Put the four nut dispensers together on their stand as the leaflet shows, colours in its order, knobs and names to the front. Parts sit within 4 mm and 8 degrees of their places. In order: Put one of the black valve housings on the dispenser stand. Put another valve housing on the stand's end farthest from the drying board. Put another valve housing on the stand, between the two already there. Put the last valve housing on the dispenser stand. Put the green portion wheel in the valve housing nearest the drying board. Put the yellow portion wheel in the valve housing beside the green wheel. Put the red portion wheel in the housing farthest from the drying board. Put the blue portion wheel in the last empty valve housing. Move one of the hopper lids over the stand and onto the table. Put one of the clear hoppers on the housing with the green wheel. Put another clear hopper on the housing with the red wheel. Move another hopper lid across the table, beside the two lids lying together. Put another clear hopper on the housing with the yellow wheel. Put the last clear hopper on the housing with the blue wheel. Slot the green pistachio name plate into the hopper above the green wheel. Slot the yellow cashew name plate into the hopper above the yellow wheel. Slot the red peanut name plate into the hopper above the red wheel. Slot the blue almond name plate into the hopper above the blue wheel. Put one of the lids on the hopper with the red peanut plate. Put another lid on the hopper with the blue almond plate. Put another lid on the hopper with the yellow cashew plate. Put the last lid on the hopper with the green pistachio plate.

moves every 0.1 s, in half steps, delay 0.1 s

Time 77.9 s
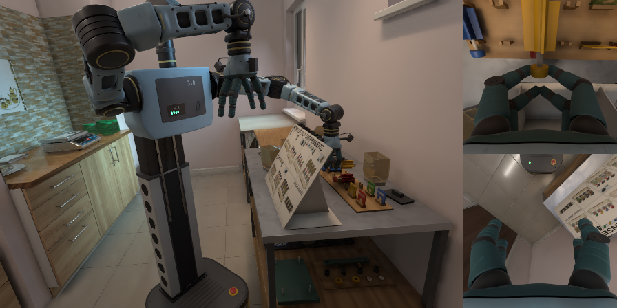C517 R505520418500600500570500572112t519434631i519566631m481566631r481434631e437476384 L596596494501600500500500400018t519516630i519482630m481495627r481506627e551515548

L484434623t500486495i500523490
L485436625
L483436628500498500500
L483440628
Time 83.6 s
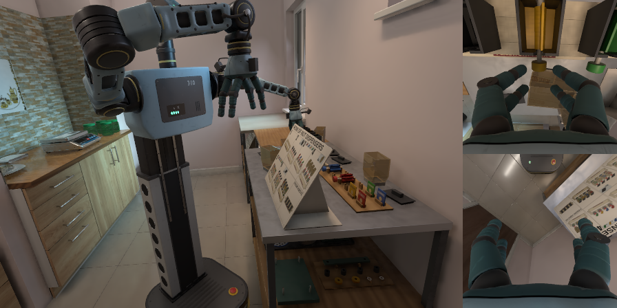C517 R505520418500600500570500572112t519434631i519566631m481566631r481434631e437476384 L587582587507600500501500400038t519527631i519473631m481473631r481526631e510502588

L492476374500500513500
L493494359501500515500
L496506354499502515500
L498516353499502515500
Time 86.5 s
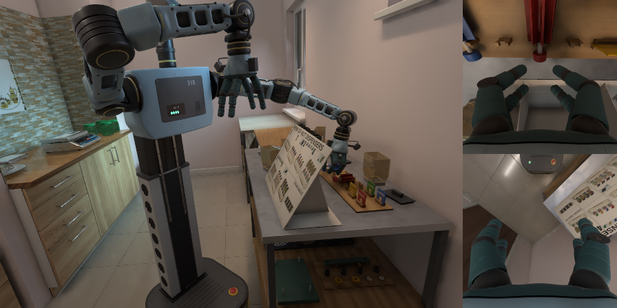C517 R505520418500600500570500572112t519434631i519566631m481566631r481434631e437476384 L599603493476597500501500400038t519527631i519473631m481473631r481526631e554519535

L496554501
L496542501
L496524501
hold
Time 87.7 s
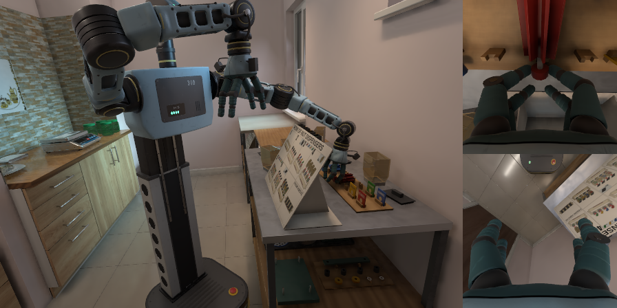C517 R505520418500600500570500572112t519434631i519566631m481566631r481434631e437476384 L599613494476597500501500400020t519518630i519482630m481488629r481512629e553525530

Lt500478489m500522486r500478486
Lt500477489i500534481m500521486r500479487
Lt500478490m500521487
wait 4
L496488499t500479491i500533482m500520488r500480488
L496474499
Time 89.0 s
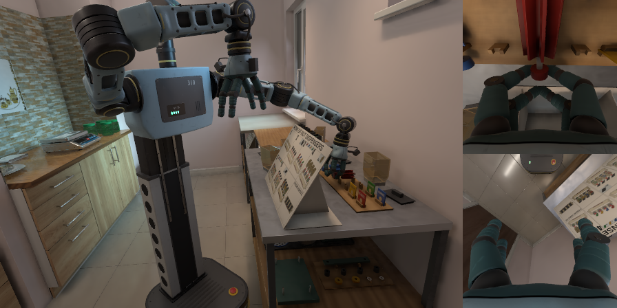C517 R505520418500600500570500572112t519434631i519566631m481566631r481434631e437476384 L599607494476597500501500400017t519516629i519483630m481495627r481505626e554521533

L496374501t500481492i500531484m500518489
L496368499
L497366499
L497368499i500530485r500483490
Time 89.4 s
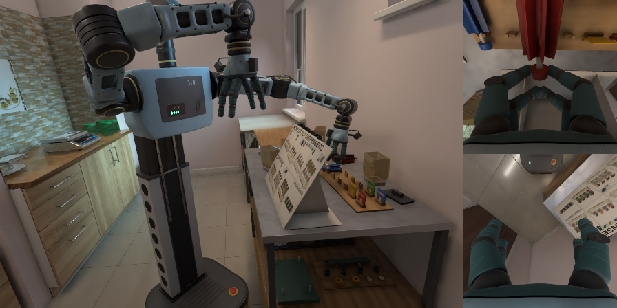C517 R505520418500600500570500572112t519434631i519566631m481566631r481434631e437476384 L599588494477597500501500400017t519516630i519483630m481495627r481505626e554514540

L496376501
L496390501
L496420501m500517490
L497448499
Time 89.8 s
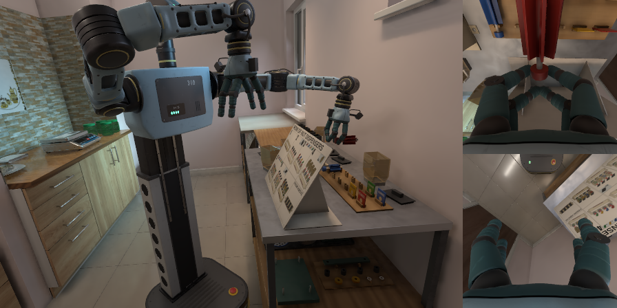C517 R505520418500600500570500572112t519434631i519566631m481566631r481434631e437476384 L599568494477597500501500400017t519516630i519483630m481495627r481505627e553508544

hold
L497488499
hold
Lt500482493r500484491
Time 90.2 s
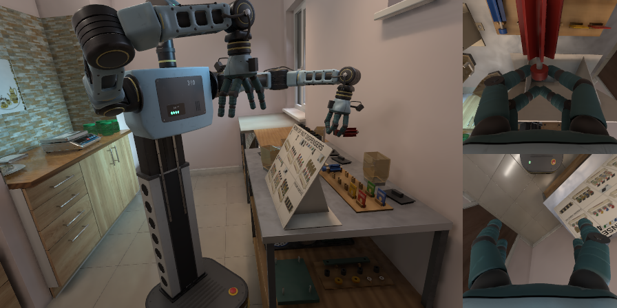C517 R505520418500600500570500572112t519434631i519566631m481566631r481434631e437476384 L599562494476597500501500400017t519516630i519483630m481495627r481505627e553506544

hold
Lm500516490
Li500529486m500516491 B498502500
Lt500482493i500528486r500485491 B491509500
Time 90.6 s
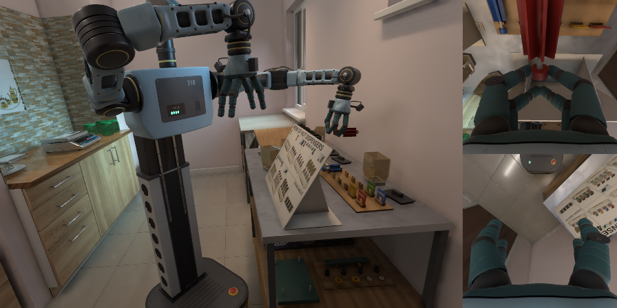C517 R505520418500600500570500572112t519434631i519566631m481566631r481434631e437476384 L599562494476597500501500400018t519516630i519483630m481495627r481505627e553506544

Lt500483493m500515492 B482518499
B473528499
Li500527487m500514492r500486492 B466536499
L499498509498500501500 B460542499
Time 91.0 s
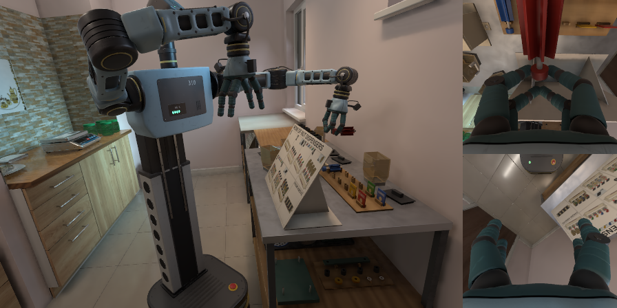C517 R504520426500600501570500572112t519434631i519566631m481566631r481434631e436476394 L598562501476597501501501400018t519516630i519483630m481495627r481505627e553506553

L499500504t500484493 B456545499
B455546499
B456545499
B459542499
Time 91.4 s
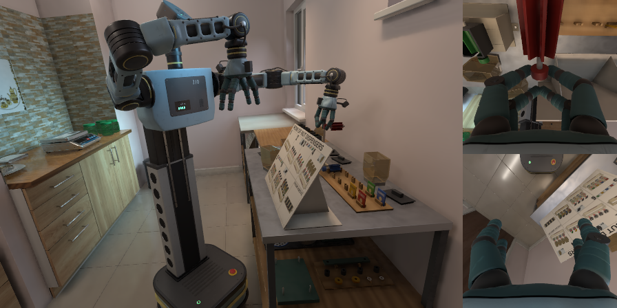C517 R505520453500600500570500572112t519434631i519566631m481566631r481434631e436476419 L599562528475597500500500400018t519516630i519483630m481495627r481505627e553506578

B464537499
B471530499
B480521500
B490511500
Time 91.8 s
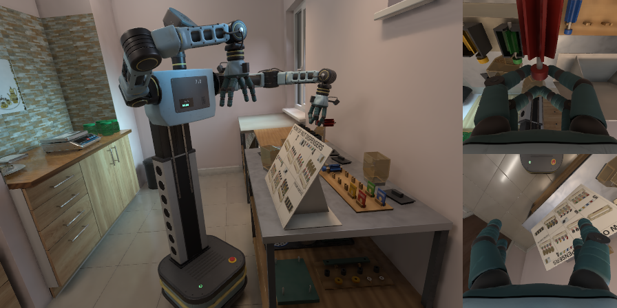C517 R504520475500600500570501571112t519434631i519566631m481566631r481434631e436476441 L599562550475597500500500400018t519516630i519483630m481495627r481505627e554506599

hold
hold
hold
hold
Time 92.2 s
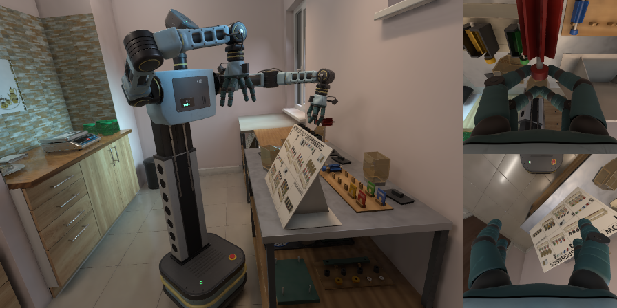C517 R505520477500600500570500571112t519434631i519566631m481566631r481434631e436476445 L599562553475597500500500400018t519516630i519483630m481495627r481505627e554506603

hold
hold
hold
hold
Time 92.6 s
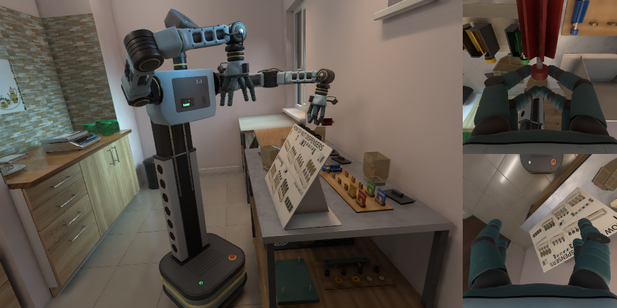C517 R505520479500600500570500571112t519434631i519566631m481566631r481434631e436476445 L599562554475597500500500400018t519516630i519483630m481495627r481505627e554506604

L495498510
L493498530
L489502561
L485506587
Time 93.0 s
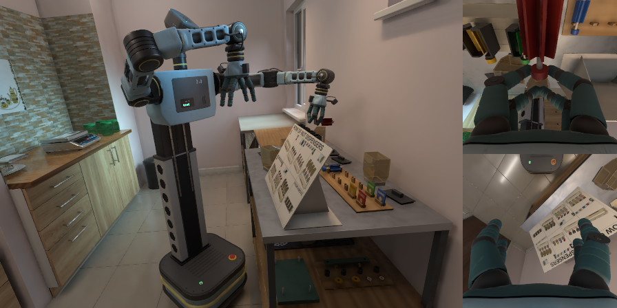C517 R505520478500600500570500571112t519434631i519566631m481566631r481434631e436476445 L599562555476597500500500400018t519516630i519483630m481495627r481505627e553506605

L481512612
L479514625
L477516632
L477518637502500499500
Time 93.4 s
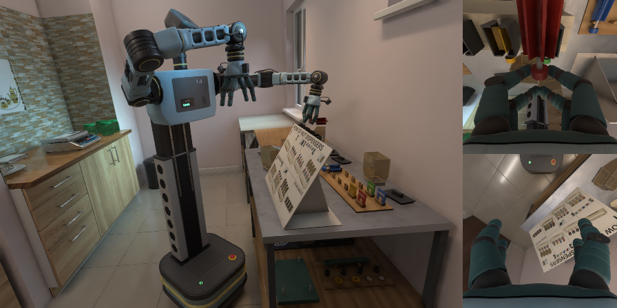C517 R505520478500600500570500571112t519434631i519566631m481566631r481434631e436476445 L597564571476597500500500400018t519516630i519483630m481495627r481505627e548507617

L478518639501500497500
L478520639
L478520639
L478520639
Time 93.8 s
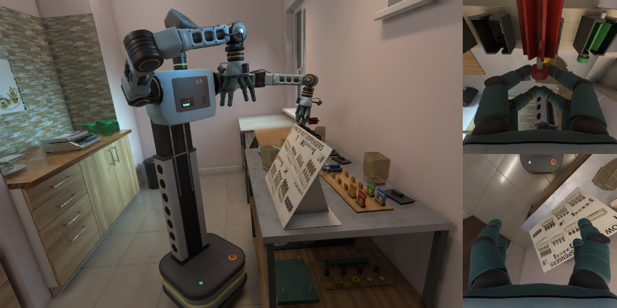C517 R505520478500600500570500571112t519434631i519566631m481566631r481434631e436476445 L594567593477597500500500400018t519516630i519483630m481495627r481505627e539506630

L477520637
L478522634e457498536
L478522628e462500530
L481522617e469500521
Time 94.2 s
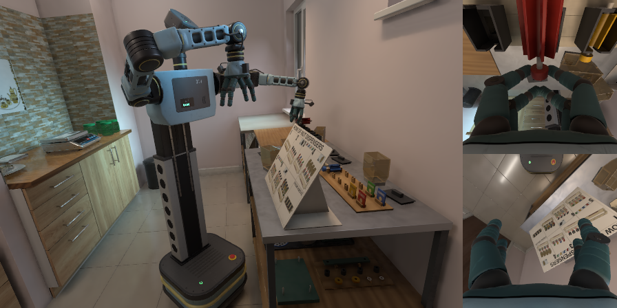C517 R505520478500600500570500571112t519434631i519566631m481566631r481434631e436476445 L590571616477597500500500400018t519516630i519483630m481495627r481505627e530504638

L484518590e479498513
L488514563e488502508
L492508532
hold
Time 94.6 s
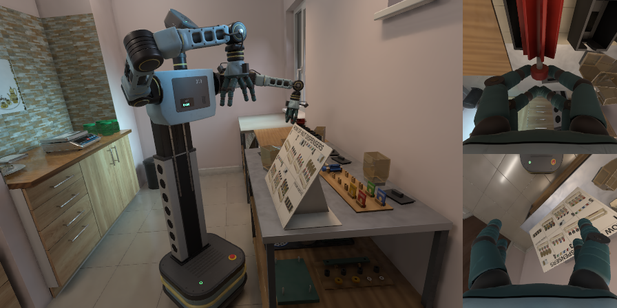C517 R505520478500600500570500571112t519434631i519566631m481566631r481434631e436476445 L588574633477597500500500400018t519516630i519483630m481495627r481505627e526504641

hold
R496498501 L498498501501500497500
hold
hold
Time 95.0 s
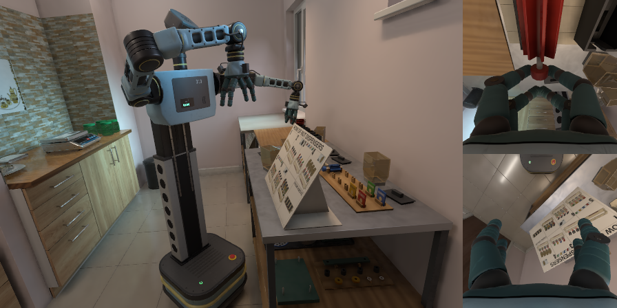C517 R505520478500600500570500571112t519434631i519566631m481566631r481434631e436476445 L588575634477597500500500400018t519516630i519483630m481495627r481505627e525505641

hold
L495504504501500496500
L493512504500500494500
L493518504500500494500
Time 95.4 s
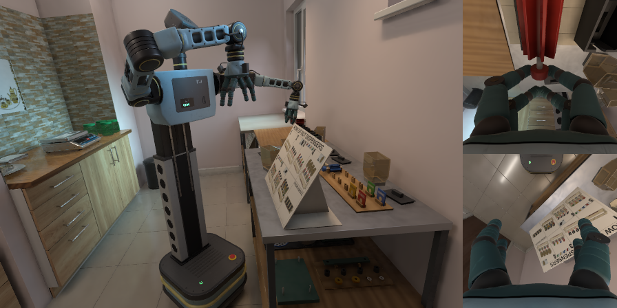C517 R505520478500600500570500571112t519434631i519566631m481566631r481434631e436476445 L588575634478598500500500400018t519516630i519483630m481495627r481505627e525505641

L495522504
L496524501
L496524501
L497524499
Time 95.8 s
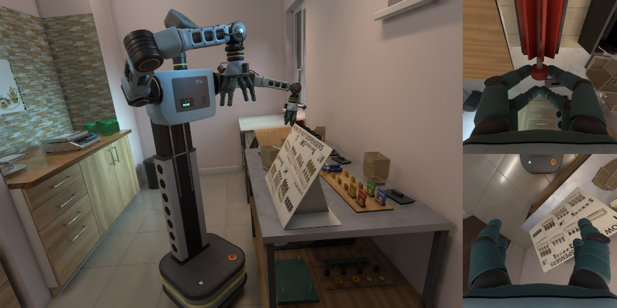C517 R505520478500600500570500571112t519434631i519566631m481566631r481434631e436476445 L587579635480598500500500400018t519516630i519483630m481495627r481505627e524505642

L497524499
L497524499
L496524501
L496524501
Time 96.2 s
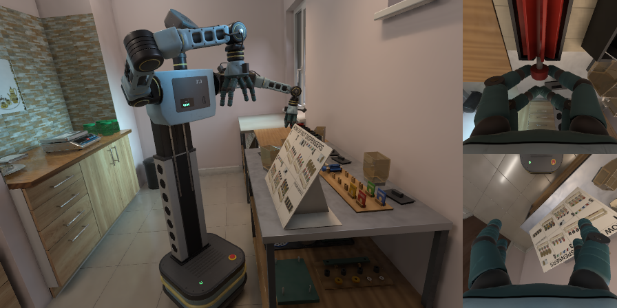C517 R505520478500600500570500571112t519434631i519566631m481566631r481434631e436476445 L587583635480598500500500400018t519516630i519483630m481495627r481505627e525505641

L496522501
hold
hold
hold
